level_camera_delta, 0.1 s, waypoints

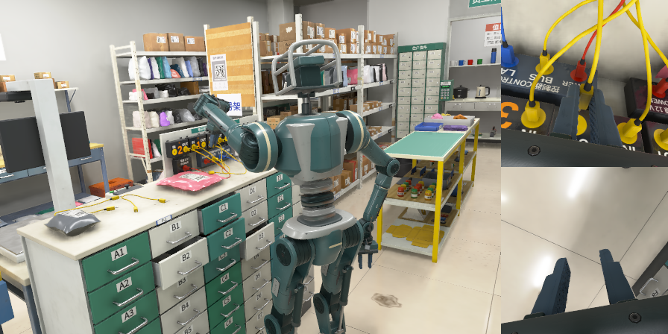R 501 931 1635, 1 100 0, -100 1 -5, 34. L -212 328 1857, -32 92 23, -60 -1 -80, 13. Base. Camera 1515, -1 24 97, 100 6 0

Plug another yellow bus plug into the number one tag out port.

R500500501500500501500 L500500500500501499487 B500499500
